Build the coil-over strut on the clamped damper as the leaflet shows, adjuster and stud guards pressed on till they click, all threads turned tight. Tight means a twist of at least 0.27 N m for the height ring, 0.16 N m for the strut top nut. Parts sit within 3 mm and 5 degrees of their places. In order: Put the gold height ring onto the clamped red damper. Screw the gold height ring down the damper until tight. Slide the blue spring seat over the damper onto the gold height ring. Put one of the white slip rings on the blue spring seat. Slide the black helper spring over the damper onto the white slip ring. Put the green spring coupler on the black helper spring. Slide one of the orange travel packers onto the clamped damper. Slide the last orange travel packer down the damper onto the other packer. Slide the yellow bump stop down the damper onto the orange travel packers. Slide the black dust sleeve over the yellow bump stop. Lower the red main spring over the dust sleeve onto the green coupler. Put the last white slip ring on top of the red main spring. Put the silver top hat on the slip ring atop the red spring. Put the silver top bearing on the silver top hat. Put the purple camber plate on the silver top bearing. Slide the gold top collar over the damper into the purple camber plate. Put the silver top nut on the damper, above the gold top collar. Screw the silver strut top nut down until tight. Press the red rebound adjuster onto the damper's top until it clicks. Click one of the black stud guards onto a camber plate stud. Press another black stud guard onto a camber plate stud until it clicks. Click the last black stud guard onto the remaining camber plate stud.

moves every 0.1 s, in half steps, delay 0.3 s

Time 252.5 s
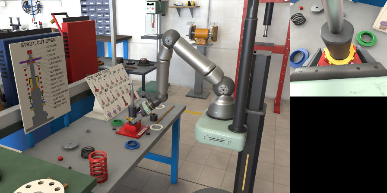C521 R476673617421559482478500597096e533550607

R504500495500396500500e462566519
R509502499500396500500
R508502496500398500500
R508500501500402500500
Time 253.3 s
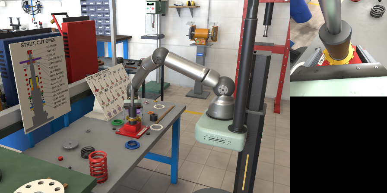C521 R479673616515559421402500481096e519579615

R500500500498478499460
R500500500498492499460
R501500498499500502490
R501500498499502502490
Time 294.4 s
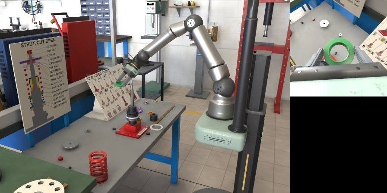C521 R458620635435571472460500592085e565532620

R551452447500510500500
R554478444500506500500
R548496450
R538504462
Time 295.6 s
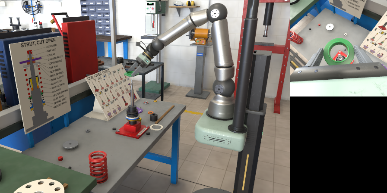C521 R476604617432571482474500597085e587518594

R500600500e458522558
R500604500
R502600501
R503594499
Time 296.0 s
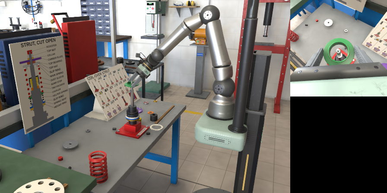C521 R476621617432570481474500597085e581520600

R502576501
R500556500
R501538498
R500528500
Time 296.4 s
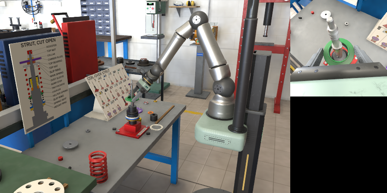C521 R476644618432570481474500597085e568529616

R500532500
R500540500
R500540500
R500532500
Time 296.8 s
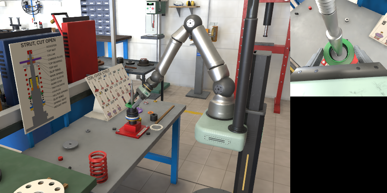C521 R476652617432571482474500597085e562533619

R500516500
R500504500
hold
hold
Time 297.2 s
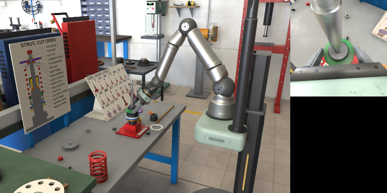C521 R476659617431570482474500597085e557537621

R500500500501500498513
hold
hold
hold
R504500501
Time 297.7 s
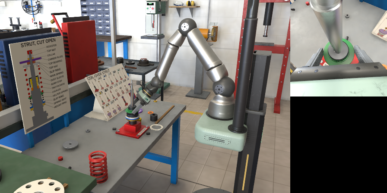C521 R476659617432571482474500597098e557537621

R527496507
R554494516500502500500
R569496533499504502500
R570504550500506500500
R543518569500510500500
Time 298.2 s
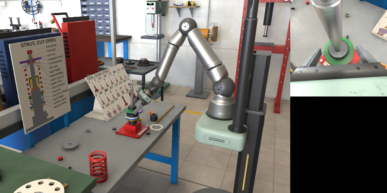C521 R479659618432571482474500597098e558536621

R508534585500512500500
R481546589500512500500
R471546587500510500460
R466546584500508500500
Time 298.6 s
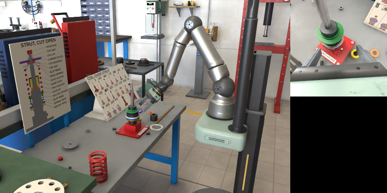C521 R492661631431571486481500598098e563537628

R466546584500506500500
R469544582500506500500
R470542579
R474536565500504500500
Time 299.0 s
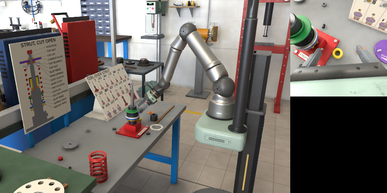C521 R486670648430571490487500599098e559546637

R479526550
R489514526502502501500
R498504508
hold
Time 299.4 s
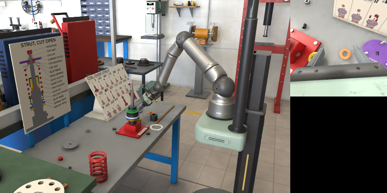C521 R479679665430571492490501599065e556558647

hold
hold
hold
R500526500
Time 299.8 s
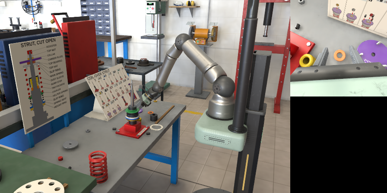C521 R478681669430571493491500600058e556560649

R500552500
R498552499
R500536500
R499520502
R500510500
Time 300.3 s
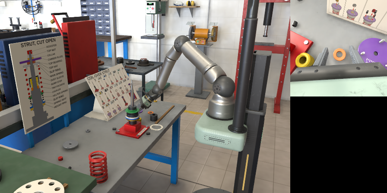C521 R478688669430571493490500600058e553567651

hold
hold
hold
R500500500500500500460
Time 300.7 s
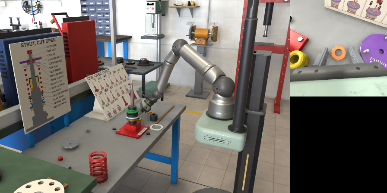C521 R478692669429571493491500600058e552569652

R500500500500500500460
R500500500500500500460
hold
R500486500
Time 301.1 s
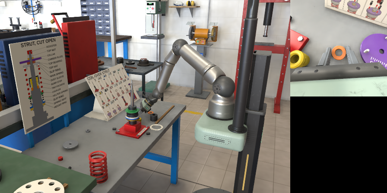C521 R478692669429571493491500600040e552569652

R501462498
R501436492500502500500
R498416480
R498404468498502499500
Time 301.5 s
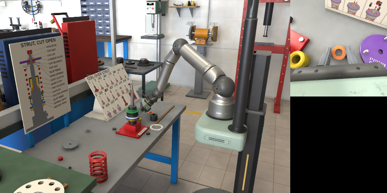C521 R478688668429571494491500600039e553566651

R499400460498502499500
R497400457500502500500
R497402457500502500500
R498402455500502500500
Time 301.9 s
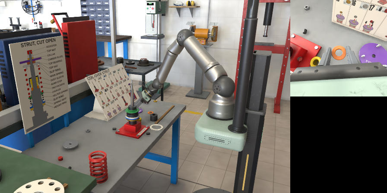C521 R478668662429571495493500600039e559549641

R498400455
R498400455
R498402455500502500500
R498402455
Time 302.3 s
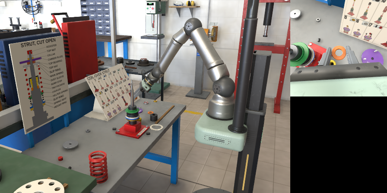C521 R477648653429571496494500600039e566537630

R497402457
R499402453
R497404446
R496418436498498499500
